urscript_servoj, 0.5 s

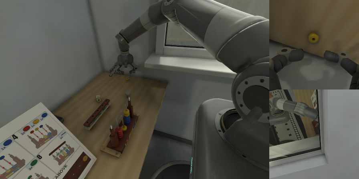R joints 57 69 36 60 -65 61 -58, 642 -502 62, 11 -18 -98, 90 44 2, 39, tips 0 -33 158, 30 123 159, 0 30 160, -30 125 157. Torso joints 721. Base. Camera 216 230 511, 36 -72 -59, -91 -42 -5
servoj([0.9887, 1.2104, 0.6350, 1.0468, -1.1389, 1.0696, -1.0192])
rq_move(189)
set_thumb([0.000, -0.033, 0.158])
set_index([0.030, 0.123, 0.159])
set_middle([0.000, 0.030, 0.160])
set_ring([-0.030, 0.125, 0.157])
set_torso([0.721])
set_base([0.000, 0.000, 0.0000])

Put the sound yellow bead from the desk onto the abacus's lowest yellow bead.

servoj([0.9684, 1.2778, 0.6097, 1.0173, -1.1400, 1.0229, -1.0050])
rq_move(188)
set_thumb([0.000, -0.032, 0.158])
set_index([0.030, 0.126, 0.156])
set_middle([0.000, 0.031, 0.160])
set_base([0.000, 0.000, -0.0002])
